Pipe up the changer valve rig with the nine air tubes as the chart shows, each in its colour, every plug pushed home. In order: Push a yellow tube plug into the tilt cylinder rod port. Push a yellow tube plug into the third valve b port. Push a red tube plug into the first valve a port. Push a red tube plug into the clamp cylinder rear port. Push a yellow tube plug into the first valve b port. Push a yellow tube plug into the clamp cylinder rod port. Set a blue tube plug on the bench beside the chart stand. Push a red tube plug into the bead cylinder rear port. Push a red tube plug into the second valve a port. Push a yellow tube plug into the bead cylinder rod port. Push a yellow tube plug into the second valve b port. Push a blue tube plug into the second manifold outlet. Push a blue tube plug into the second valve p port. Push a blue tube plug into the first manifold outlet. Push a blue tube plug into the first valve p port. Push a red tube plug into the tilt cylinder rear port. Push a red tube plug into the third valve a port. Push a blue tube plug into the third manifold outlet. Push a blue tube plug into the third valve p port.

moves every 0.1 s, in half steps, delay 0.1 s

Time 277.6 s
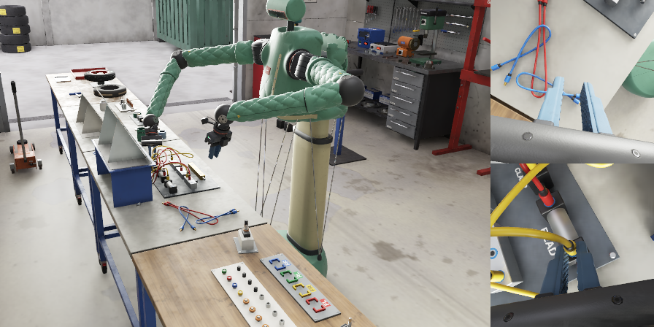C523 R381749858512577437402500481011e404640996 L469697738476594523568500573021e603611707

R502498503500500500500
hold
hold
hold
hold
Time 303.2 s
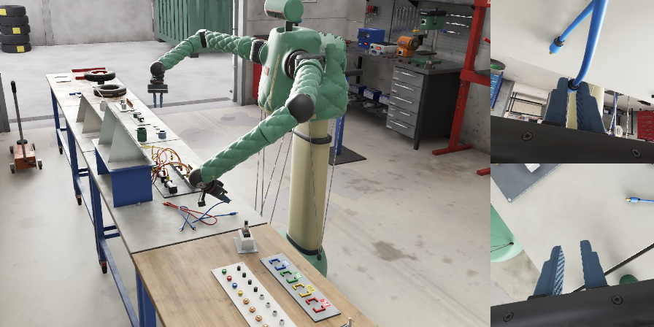C523 R380696923502594467400500492021e439615999 L484741733550574545433500574012e561626707

L455382470480508523500e523444494
L453378469479508526500e522442497
L454380475479510526500
L457374483477514530500
L461370495476518533500
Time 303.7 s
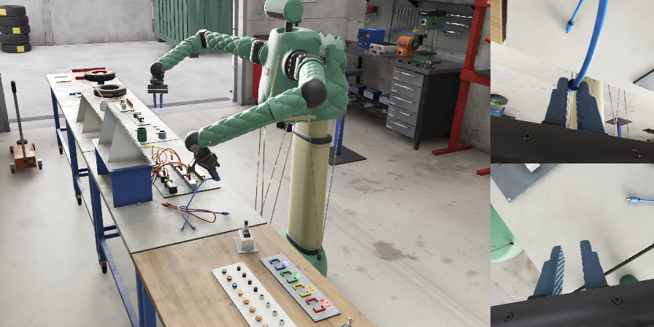C523 R380696923503594467400500492021e439616999 L473714727535589528439499579012e569614706

L468378507478518532500e527456501
L472390512481518529500e523460502
L478414510485516524500e516470502
L489452505491508516500
hold
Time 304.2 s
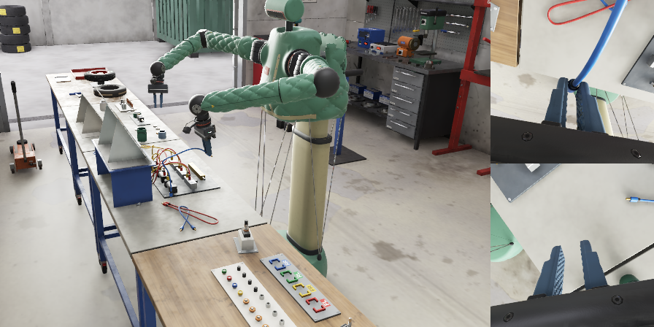C523 R380696923502594467400500492021e438615999 L465686728513599507452500588012e581603706

L502498499500500500500
hold
hold
hold
hold
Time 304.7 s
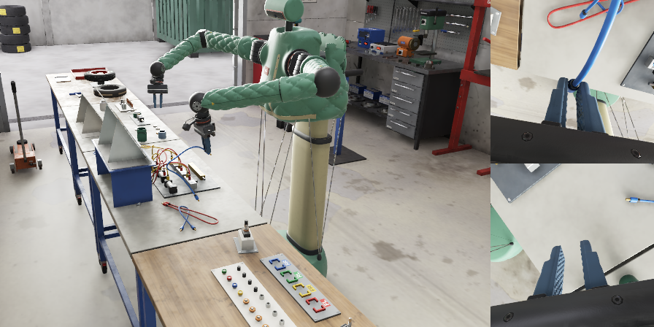C523 R380696923503594467400500492021e438615999 L465686728513599507452500588012e581603706

hold
hold
hold
hold
hold
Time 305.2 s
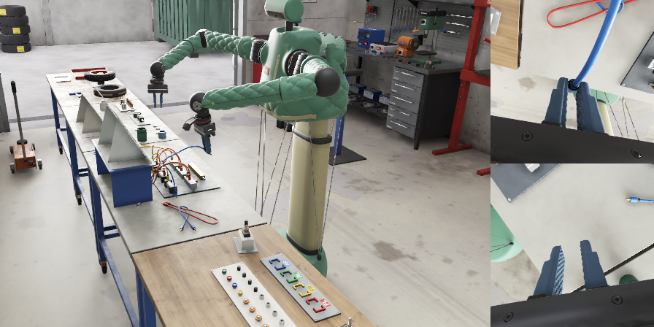C523 R380696923502594467400500492021e438615999 L465686728513599507452500588012e581603706

hold
hold
hold
hold
hold
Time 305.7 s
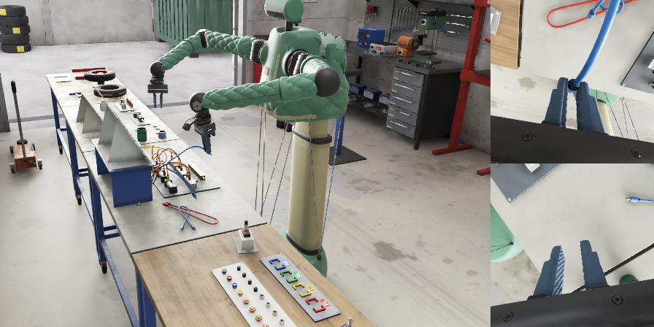C523 R380696923502594467400500492021e438615999 L465686728513599507452500588012e581603706

hold
hold
hold
hold
hold
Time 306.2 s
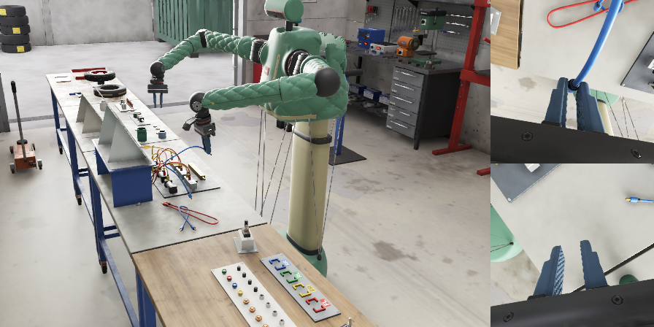C523 R380696923502594467400500492021e438615999 L465686728513599507452500588012e581603706

hold
hold
hold
hold
hold
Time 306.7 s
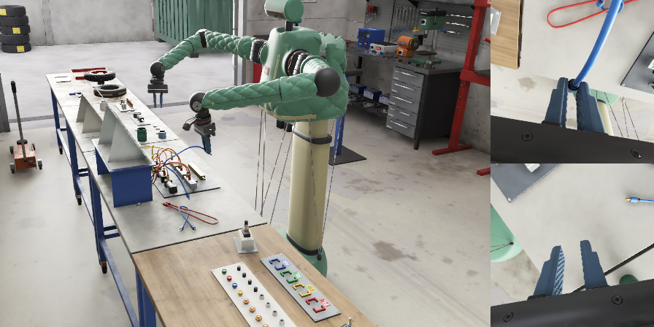C523 R380696923502594467400500492021e438615999 L465686728513599507452500588012e581603706

hold
hold
hold
hold
hold
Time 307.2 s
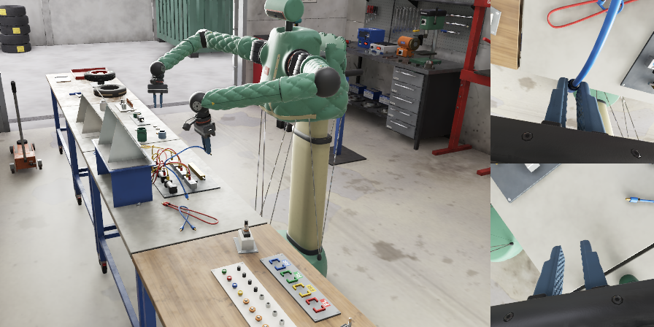C523 R380696923502594467400500492021e438615999 L465686728513599507452500588012e581603706

hold
hold
hold
hold
hold
L510512529497510507500
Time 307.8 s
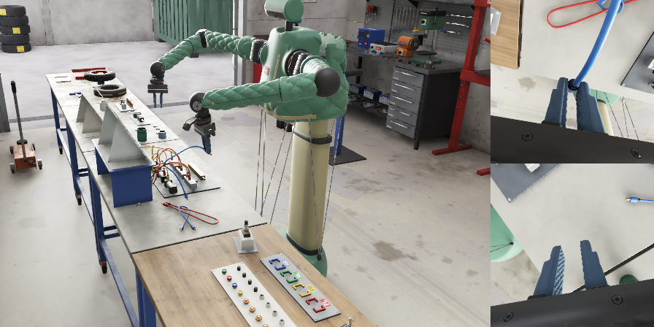C523 R380696923502594467400500492021e438615999 L465686728513599507452500588012e581603706

L517526558493520512500
L526540586492530517500
L529548601493536522500
L532552609494538523500e506520498
L532552611495540525500e496516501
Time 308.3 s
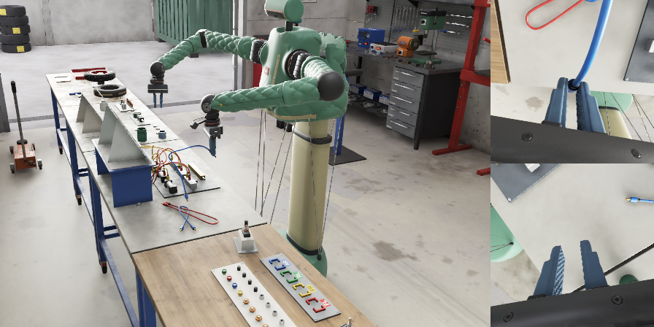C523 R380696923502594467400500492021e439615999 L470695746500600500473500596012e585607706

L530552612497540524500
L530554612500540524500
L528552614502538525500
L527552615502536525500
L516548610502528525500e456532499
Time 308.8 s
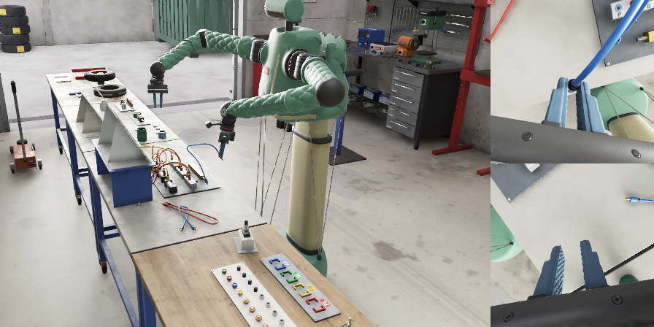C523 R380696923503594467400500492021e438615999 L477711778477597502510500599012e585615705

L503548609504520524500
L487544603504510524500
L474544602504502524500e406556508
L468540599505496525500e401564514
L465540598507494524500e401576521
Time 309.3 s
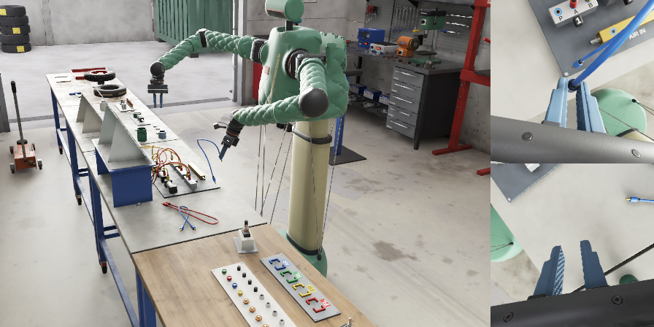C523 R380696923503594467400500492021e438614999 L474722803460591507519501598012e571624706

L467540597506494523500e406586525
L465540596504494524500e405596535
L462542593504492524500e406602544
L454540586505486521500e408600550
L441540573503480515500e405596559
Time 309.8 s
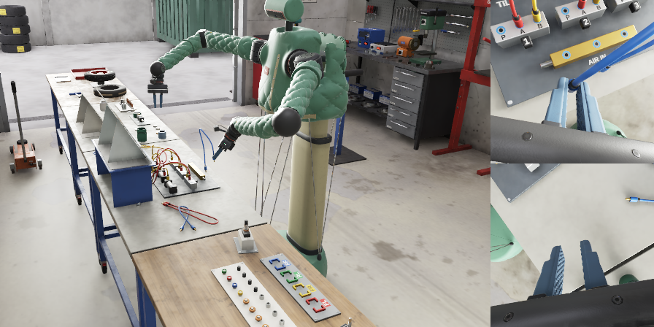C523 R380696923502594467400500492021e438615999 L463734830441580507511499599012e542651716

L429540560502474511500e405586564
L423538540502476506500e416564559
L428530522501482504500e435540546
L443520505501490502500e457516529
L462512497
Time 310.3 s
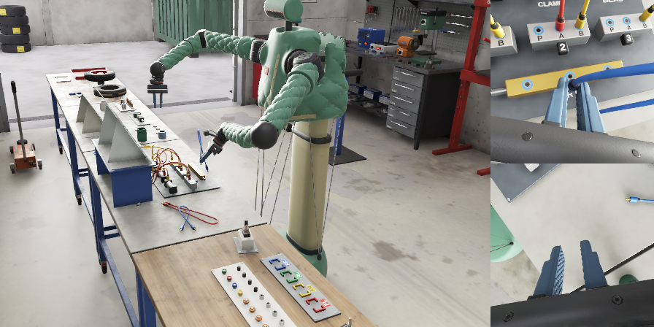C523 R379696923503594467400500492021e438615999 L446743840436577498494498600012e526665727

L479506495
hold
hold
hold
hold
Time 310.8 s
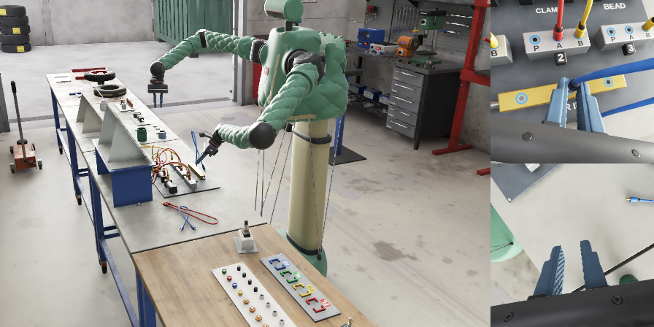C523 R380696923502594467400500492021e438615999 L442744839436577497494498600012e523666729

hold
hold
hold
hold
hold
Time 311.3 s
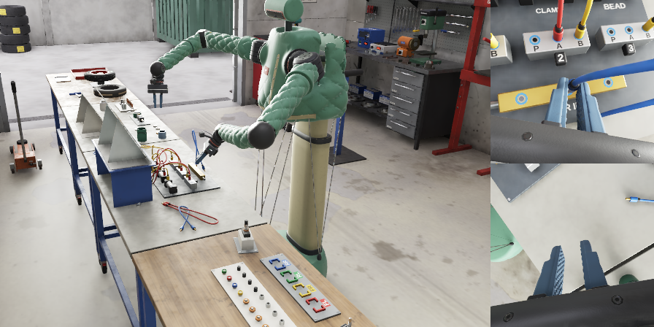C523 R380696923503594467400500492021e438615999 L442744839436577497494498600012e523666729

hold
hold
hold
L503508501498498501500
L503518501499496503500
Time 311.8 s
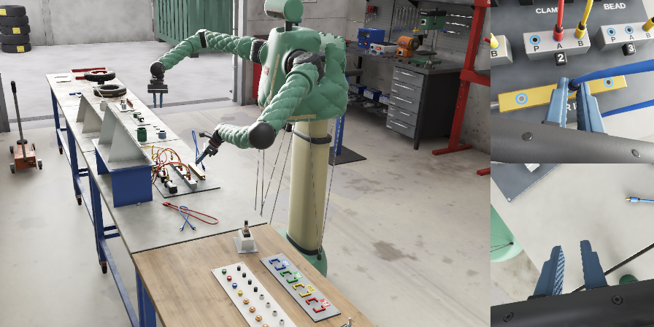C523 R380696923503594467400500492021e438615999 L442744839436577497494498600012e523666729

L503522501
L503518498
L502510499
hold
hold
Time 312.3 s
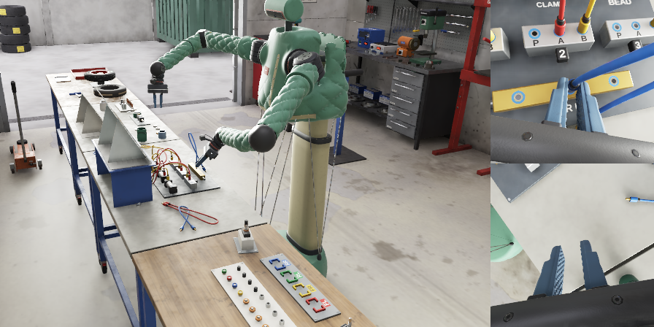C523 R380696923502594467400500492021e438615999 L442748839435576496492498600012e524670730

hold
L503510501e489498505
L502520499
L502534499499500496500
L500542500501500494500
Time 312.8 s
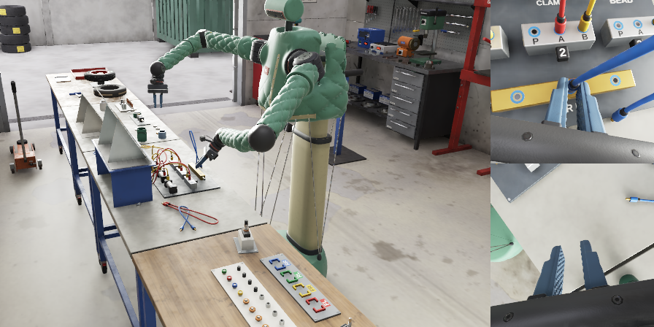C523 R380696923502594467400500492021e438615999 L442750839435576496492499600012e523670731

L500542500
L502530499
L502516499
L504502499501500494500e488492501
L504496499
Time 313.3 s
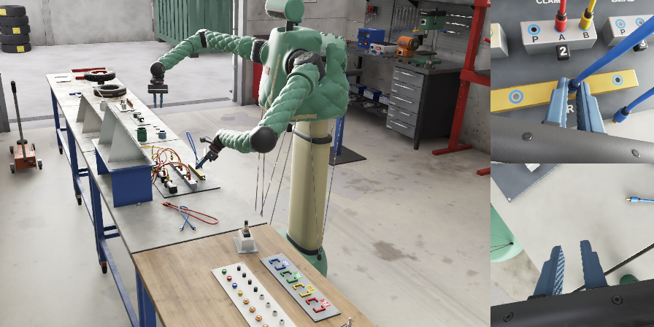C523 R380696923503594467400500492021e438615999 L442751839435576496492499600012e524672731

L504492499
hold
L504492499501500502500
hold
hold
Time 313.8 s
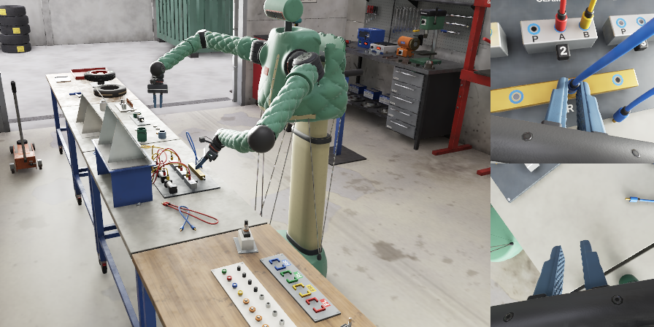C523 R380696923502594467400500492021e438615999 L442751839436577496492498600012e523671731

hold
L503492501498500501510
L503492501498500501509
hold
hold
L504500499
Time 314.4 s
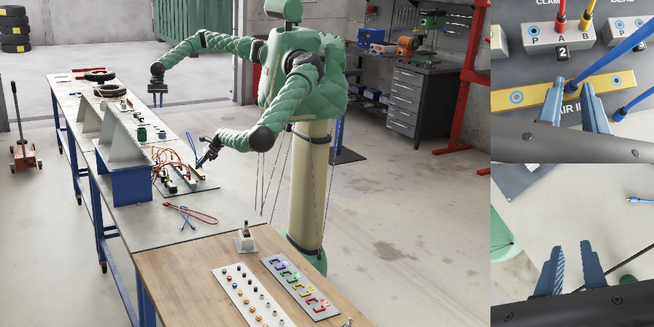C523 R380696923502594467400500492021e438615999 L442750839435576496492499600021e523670731

L506496498
L512486499
L522468500
L533452502e502478489
L543432507501498497500e499470488
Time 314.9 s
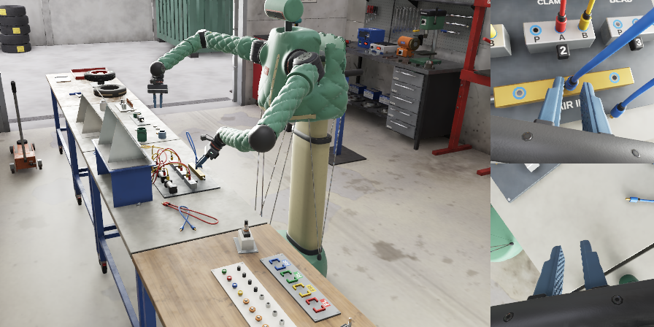C523 R380696923503594467400500492021e438615999 L444747839435576496492499600021e524670730

L547422516500494493500e485472496
L541432540499486484500e451492524
L532454565498478475505e411514558
L524482593497470463500e383540595
L518504601496464459500e382556615
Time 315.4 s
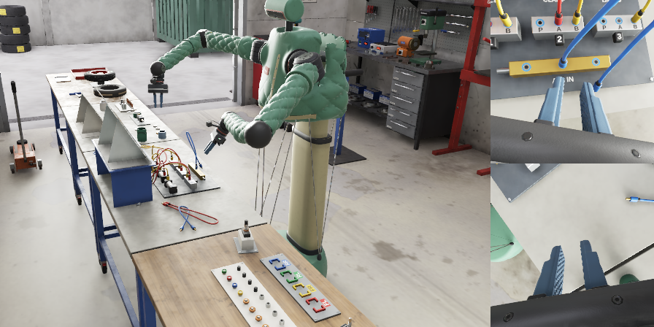C523 R380696923502594467400500492021e438615999 L454731849447584488480501598026e510669738

L513516598499466460500e406562614
L504522574501472466500e438554590
L486534533502480474500e471538553
L469544490503488486500e498518516
L461548464501494494500e512504492
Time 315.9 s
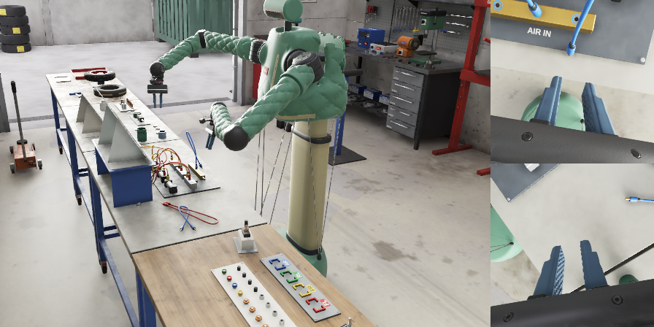C523 R380696923503594467400500492021e438615999 L453738867479595479459511590026e497680756

L467540462
L482522476
hold
hold
hold
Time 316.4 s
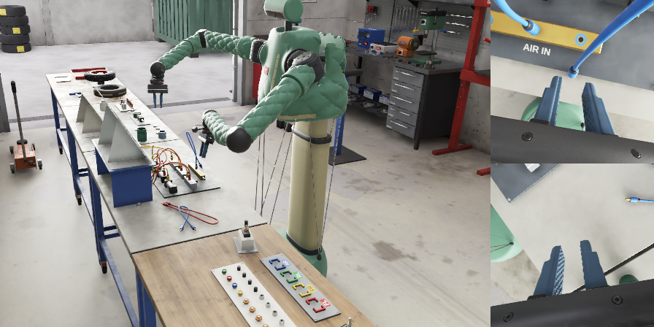C523 R380696923502594467400500492021e438615999 L447745861480596479457511590026e499680754

L498516494500500500497
L495534489
L492546488
L493542490501498502500e503512505
L494536492
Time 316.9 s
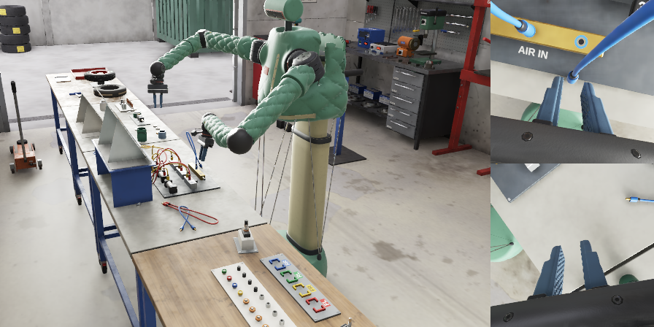C523 R380696923502594467400500492021e438615999 L446752859481596478457511590023e501683754

L497524495
L501512497
hold
hold
L502496499500500500477
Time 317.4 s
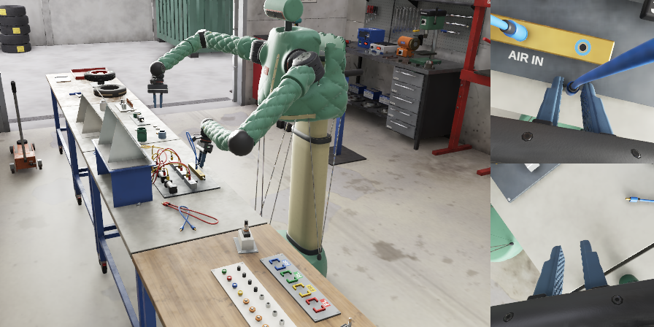C523 R380696923502594467400500492021e438615999 L445757858480596479457511589023e502684755

hold
hold
hold
hold
hold
L506478498503510508500
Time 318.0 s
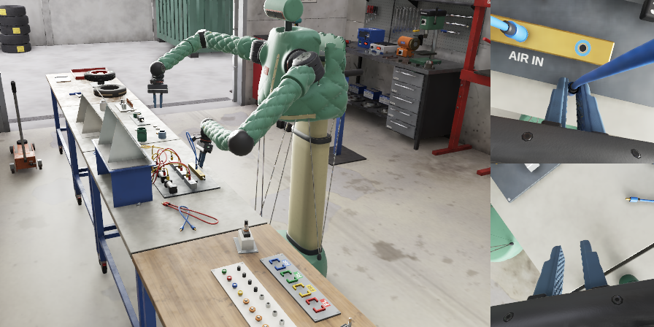C523 R380696923503594467400500492021e438615999 L445757858480596478457511589012e502684755

L508456494505520518500
L514438481505530525500
L521432467506536530500e542444430
L532438444505542528500e565432413
L539450426501544526500e588428402
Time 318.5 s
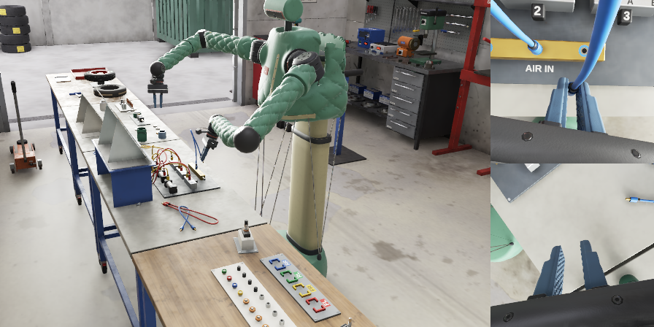C523 R380696923502594467400500492021e438615999 L449744852457590491481501598012e512673739

L536460411500542524500e610428402
L522468403500538522500e617428409
L490480403502530521500e602434429
L459490410501524519500e576448451
L426498429501514516500e529464478
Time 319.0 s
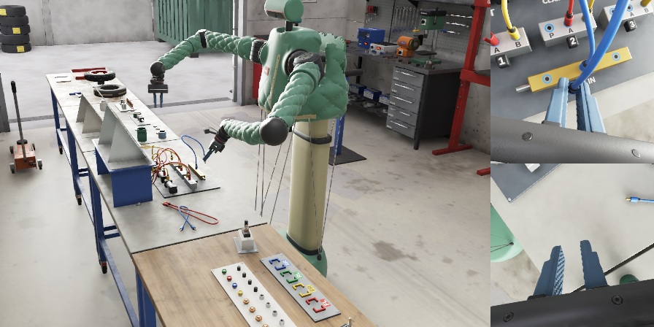C523 R380696923502594467400500492021e438615999 L451737831441581506510500600012e535659721

L410506452502508511500e490482499
L411514478502502506500e461500514
L421522490e450508522
L445524501
L465520502
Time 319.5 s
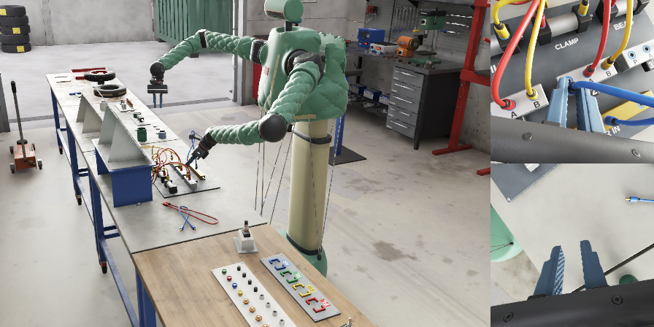C523 R379696923503594467400500492021e438615999 L428742822436576510515500599012e532655721

L485510503
hold
hold
hold
L502508499
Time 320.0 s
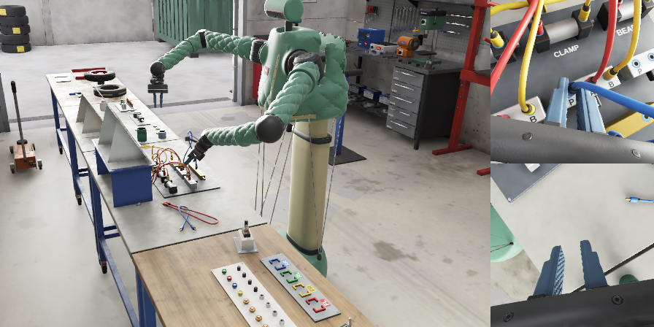C523 R380696923502594467400500492021e438615999 L426743823436576510515500599012e531656722

L502516499
L503514501
L503508501
L502508499
L502512499
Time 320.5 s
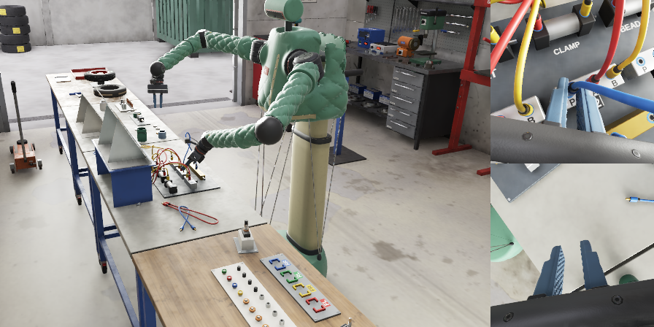C523 R380696923503594467400500492021e438615999 L426747823436576510515500599012e531658722

L503510501
hold
L503504501
hold
L503502501
L503510501e486500507
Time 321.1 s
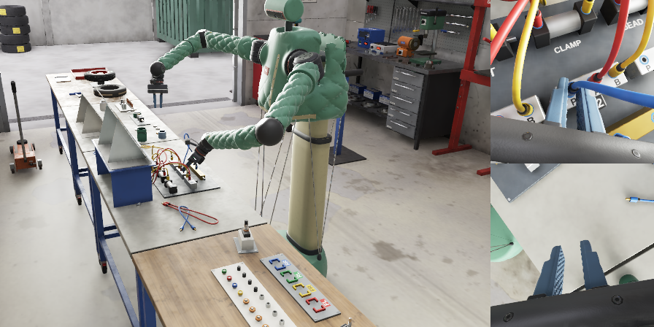C523 R380696923503594467400500492021e438615999 L426748823436576510515500599012e531660723

L503522501
L500534500501500497500
L500542500499500496500
L500540500
L500534500
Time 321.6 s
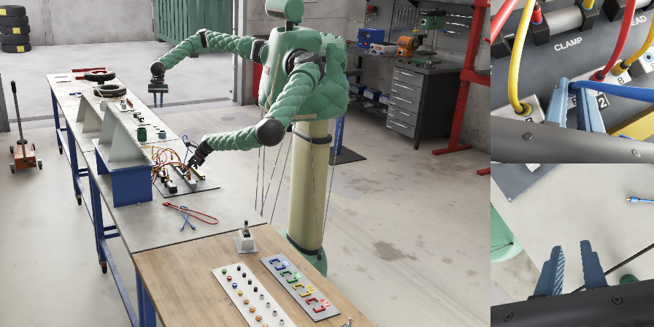C523 R380696923502594467400500492021e438615999 L426750823435576509515500599012e531661723

L500520500
L502504499501500497500
L503498501e488494503
L503496501
L503494501
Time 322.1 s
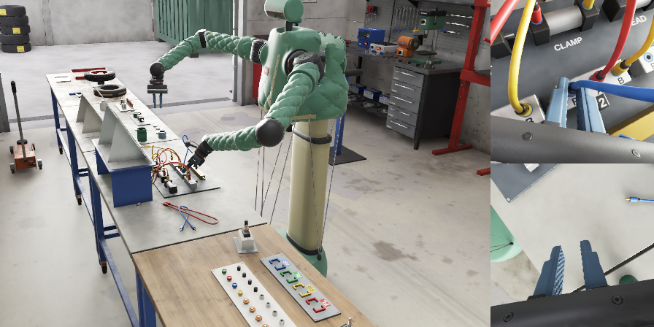C523 R379697923503594467400500492021e438615999 L426750823436576510515500599012e531661723

hold
hold
hold
L503494501500500500510
L503494501500500500509
L503496501
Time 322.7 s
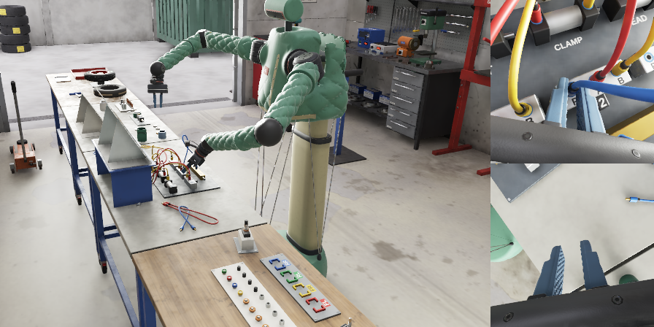C523 R380696923502594467400500492021e438615999 L426750823436576509515500599012e530660723

hold
hold
L506496498
L511488498
L519472497
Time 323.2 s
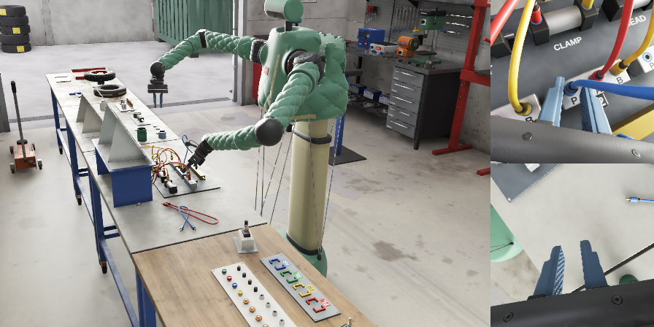C523 R380696923503594467400500492021e438615999 L426750823436576509515500599021e530660723

L528456495
L543436493e523462477
L557422491501500497500e528450474
L576418487500500493500e538440470
L596428486498500487500e545440470
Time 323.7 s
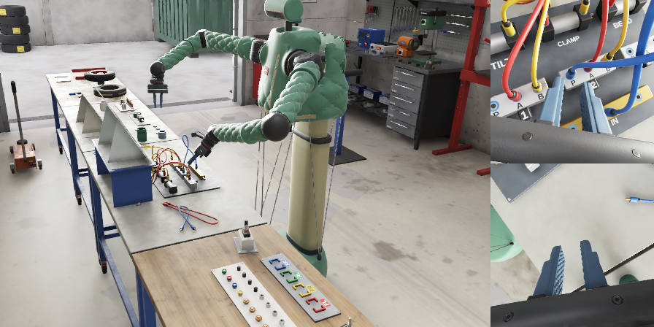C523 R380696923502594467400500492021e438615999 L436735821437577510515500599021e537653718

L614440479495500479500e551434468
L617454470495502472500
L604468447494508466500
L580484422493516461505
L554496394490522456500e547412480
